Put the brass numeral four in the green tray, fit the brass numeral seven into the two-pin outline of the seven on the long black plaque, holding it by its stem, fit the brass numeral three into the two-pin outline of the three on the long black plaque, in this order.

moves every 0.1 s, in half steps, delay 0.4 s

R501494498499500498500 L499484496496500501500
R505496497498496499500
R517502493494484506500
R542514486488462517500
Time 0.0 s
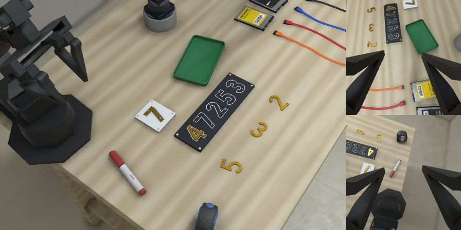C555 R447638357547582469462487408066 L542671453458575449430509571066

R575532479482434532500
R611554478474404542500
R640578486470376551500
R661606506467354555500
R670632533466340557500
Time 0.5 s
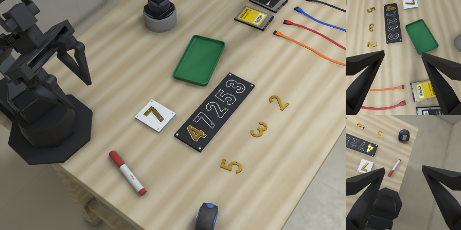C555 R451641356545585472475482405066 L542671453458575449430509571066

R666652559469332553500
R647662581472334550500
R621660591478346544500
R592642589483368535500
R565612576489398524500
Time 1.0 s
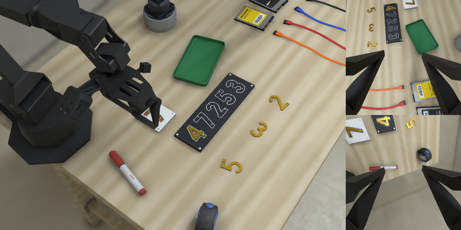C555 R475659355529595488562472427066 L542671453458575449430509571066

R543572551493434515500
R528534525496466505500
hold
R516494501
hold
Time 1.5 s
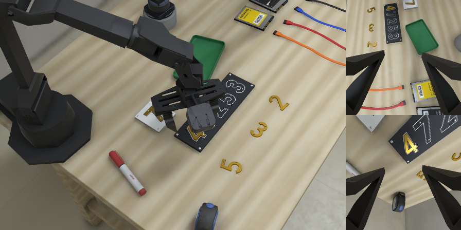C555 R498694374504600493595499530066 L542671453458575449430509571066

hold
hold
hold
hold
R507510504501502496460
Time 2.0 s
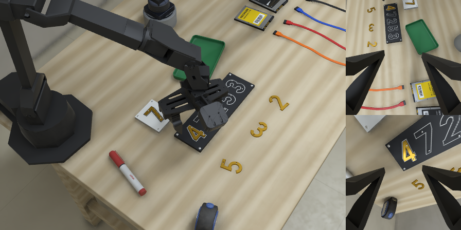C555 R499698376501600492592502539066 L542671453458575449430509571066

R501530511503504497460
R495548515503506497460
R493552517503504497460
R498542514503502497465
R501528509503502497500
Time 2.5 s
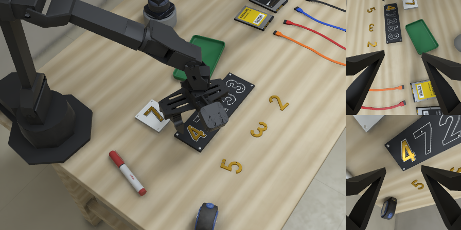C555 R500698376502600493592501538058 L542671453458575449430509571066

R502516507
R501508504
R501504504
hold
hold
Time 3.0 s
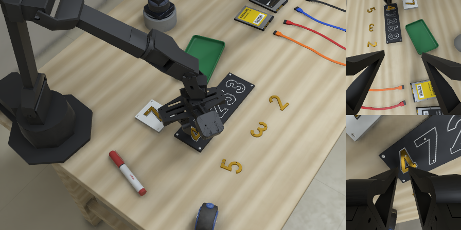C555 R499707378503600495593500536013 L542671453458575449430509571066

hold
hold
hold
hold
R501500502
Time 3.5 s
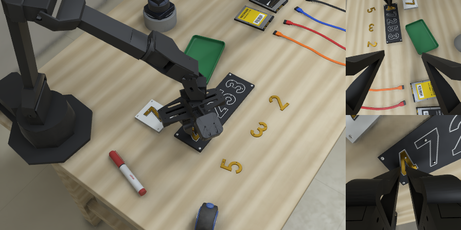C555 R498708379503600495593499536009 L542671453458575449430509571066

R501504502
R501506502
R501506502
R501506502
hold
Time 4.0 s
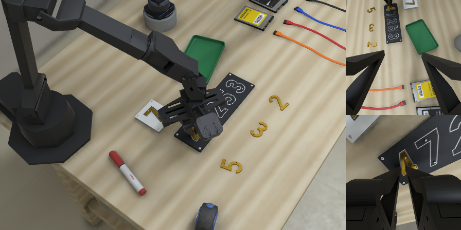C555 R498708379503600495593499536009 L542671453458575449430509571066

R503502503
hold
hold
hold
hold
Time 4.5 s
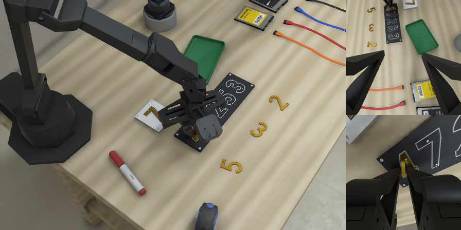C555 R498710379503600495593499536009 L542671453458575449430509571066

R502502501501500498491
R502504501
hold
hold
hold
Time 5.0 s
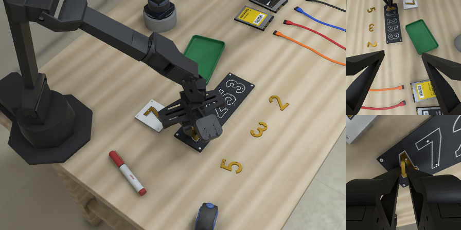C555 R498710379503600495593499536009 L542671453458575449430509571066

hold
R504498501
R508492500499500496500
R511486499500500494500
R513480500
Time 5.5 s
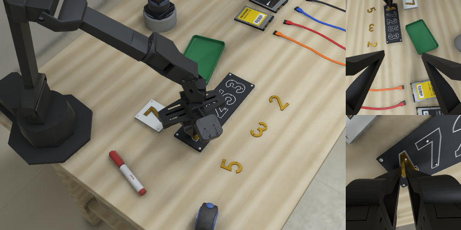C555 R498710379503600495593499536006 L542671453458575449430509571066

R513476500
R513474500
R513472500
R513470500
R513468500
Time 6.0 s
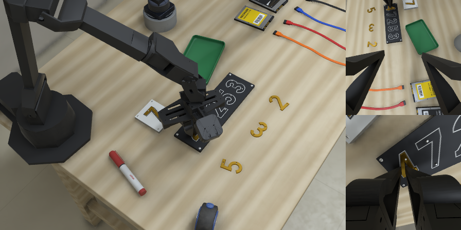C555 R498710379503600495593499536006 L542671453458575449430509571066

R513468498
R513466498
R513464498
R513462498
R513460498
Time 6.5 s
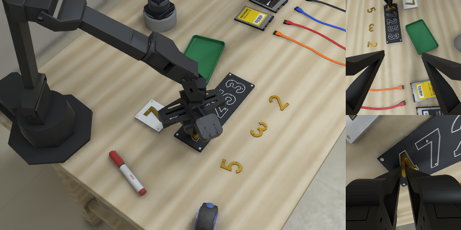C555 R498709379503600495593499536006 L542671453458575449430509571066

hold
hold
hold
hold
R517458512
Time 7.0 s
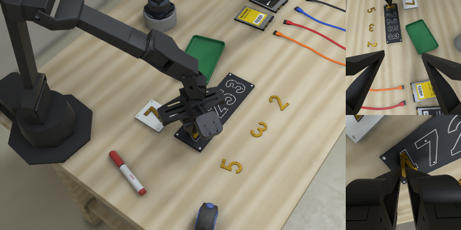C555 R498707379502600495593500536006 L542671453458575449430509571066

R518444531
R523440570500500492500
R526446606502498494500
R528454634
R530460647
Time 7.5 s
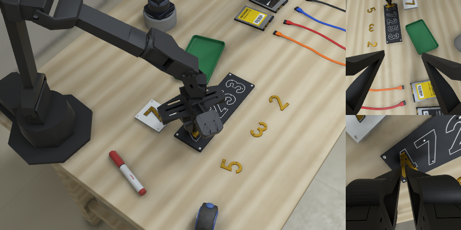C555 R498705379502600495593500536006 L542671453458575449430509571066

R528472653502498494500
R524484654
R518490652503498497500
R514494646503498497500
R512500633504498495500
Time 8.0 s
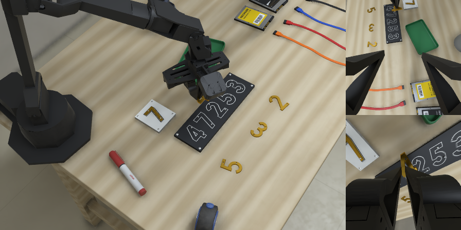C555 R502699401503600496594499535005 L542671453458575449430509571066

R510504616
R507508592502498494500
R506510571
R503512545
R503512524501500496500
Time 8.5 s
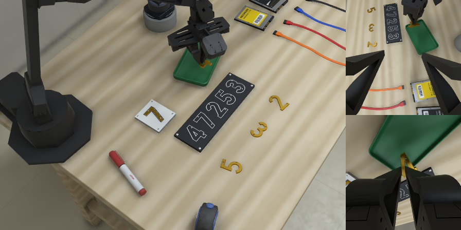C555 R504700430504600496594498535005 L542671453458575449430509571066

R505504512
hold
hold
hold
hold
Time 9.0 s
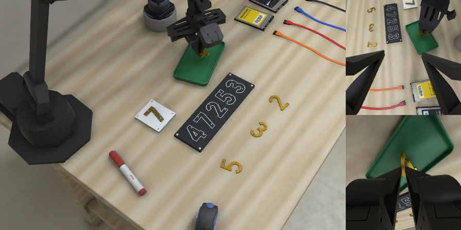C555 R503704441504600496593498536005 L542671453458575449430509571066

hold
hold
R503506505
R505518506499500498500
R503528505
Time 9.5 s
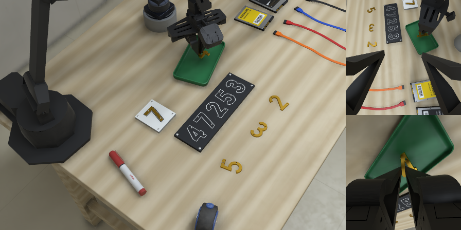C555 R503704441504600496593497536005 L542671453458575449430509571066

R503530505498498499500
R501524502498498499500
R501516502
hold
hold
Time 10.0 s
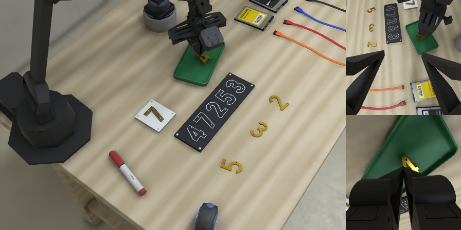C555 R503707441505600496594497535000 L542671453458575449430509571066

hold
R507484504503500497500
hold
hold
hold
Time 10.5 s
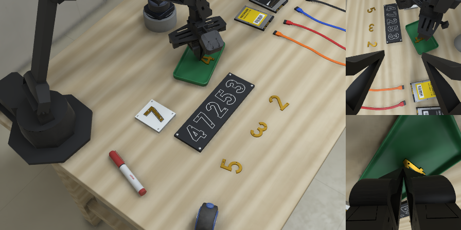C555 R504711441504600495593498536000 L542671453458575449430509571066

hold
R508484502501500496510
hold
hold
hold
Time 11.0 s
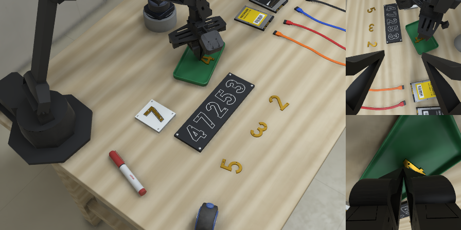C555 R503711441504600495593498536000 L542671453458575449430509571066

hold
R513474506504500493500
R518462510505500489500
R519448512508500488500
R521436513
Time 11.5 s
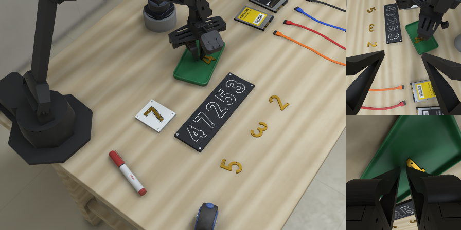C555 R503711441504600495593498536010 L542671453458575449430509571066

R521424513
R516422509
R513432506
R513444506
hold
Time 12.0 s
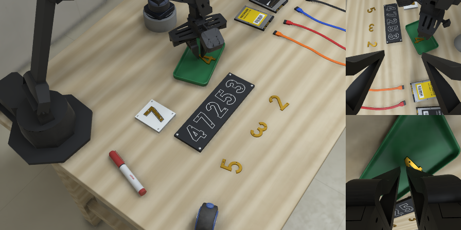C555 R504708442505600496593496536010 L542671453458575449430509571066

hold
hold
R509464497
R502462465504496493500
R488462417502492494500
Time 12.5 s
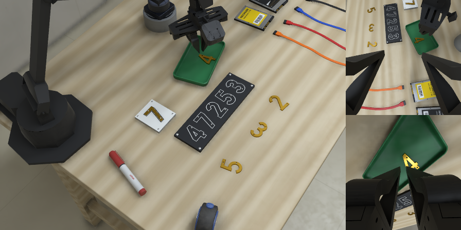C555 R504703442506600496593496536010 L542671453458575449430509571066

R465466362499488496500
R437474322499486498500
R408482309498484499500
R387494321498482501500
R382504353498484501500
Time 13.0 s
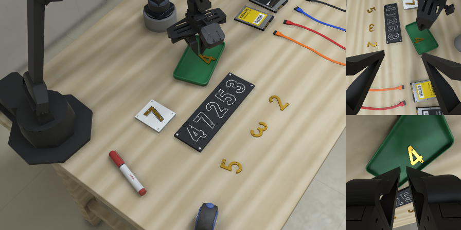C555 R503701435506600496592496540010 L542671453458575449430509571066

R397508393498488501500
R430504435498492499500
R464498468
R487494488
hold
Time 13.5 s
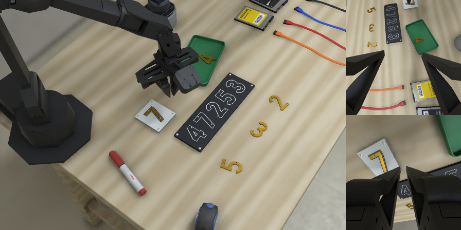C555 R483701400503600494586501551010 L542671453458575449430509571066

hold
hold
hold
hold
R504506499499500496505
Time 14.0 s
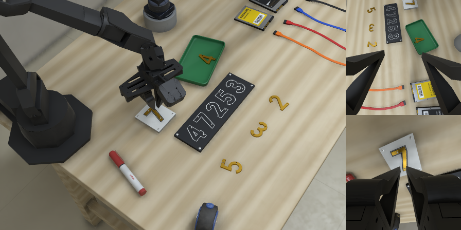C555 R475702394502600493585502553010 L542671453458575449430509571066

R506518502497500495500
R505530504
R505536506497498497500
R505532504
R505526504
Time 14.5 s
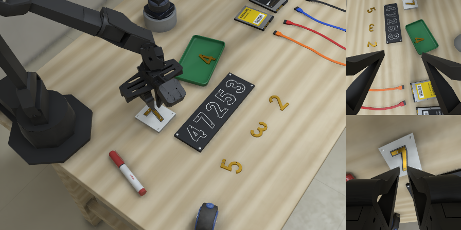C555 R476702394502600493585502553013 L542671453458575449430509571066

R504518501499500498500
R502512501
hold
hold
R500502500
